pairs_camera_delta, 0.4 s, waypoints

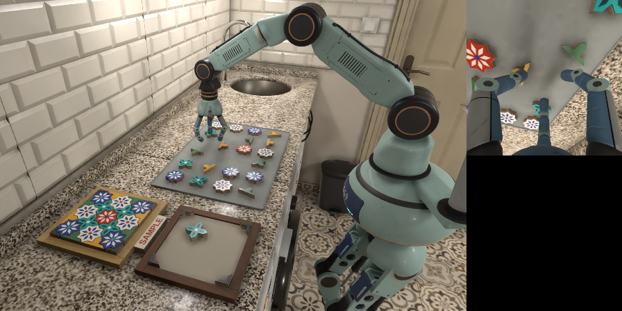R -86 -75 1179, -1 86 51, -91 -22 35, 62, tips 0 -39 146, 33 20 147, -34 19 146. Base. Camera 596, 3 -86 -51

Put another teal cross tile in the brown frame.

position x=+1 y=-40 z=+93 rotation rx=+0.3 ry=+1.6 rz=+1.0 grip=-1 thumb thumb_x=+0 thumb_y=+1 thumb_z=+0 index index_x=+0 index_y=+0 index_z=+0 middle middle_x=+0 middle_y=+0 middle_z=+0 | base forward=+0 left=+0 turn_left=+0.0
